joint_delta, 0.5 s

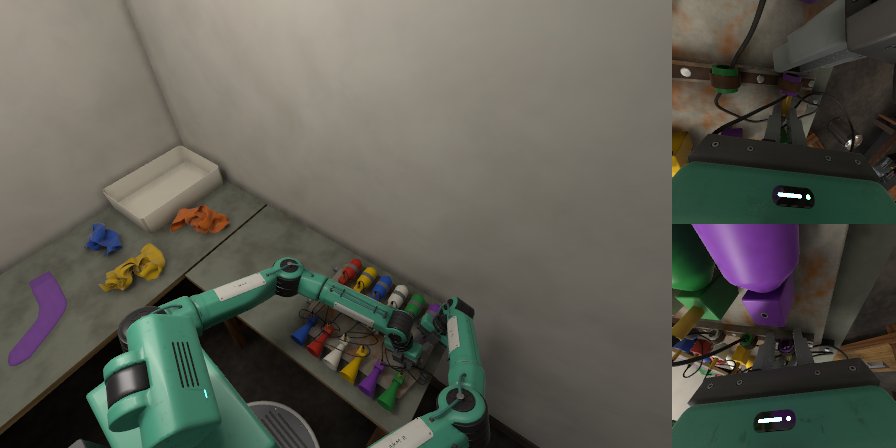R joints 91 23 -123 54 -45 87 7, 657 -212 29, -49 22 -84, 14 -94 -32, 27. L joints 74 -5 -88 67 78 -68 -100, 586 -220 31, 2 -32 -95, 14 -94 32, 10. Torso joints 624. Base. Camera 154 -285 1145, 48 44 -76, 69 -73 1

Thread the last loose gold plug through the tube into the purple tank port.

R500501500501500500501500 L503494505467500501476491 B500500500
